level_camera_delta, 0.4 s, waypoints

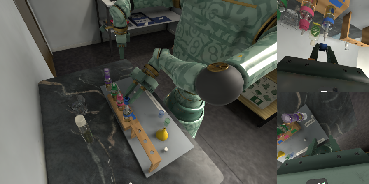R -69 420 661, 0 100 0, -16 0 99, 40. L -15 426 352, -60 54 -58, 70 0 -72, 25. Base. Camera 607, 4 74 67, 100 -6 0

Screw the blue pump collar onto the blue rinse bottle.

R500500500 L500500500500500500492 B500500500
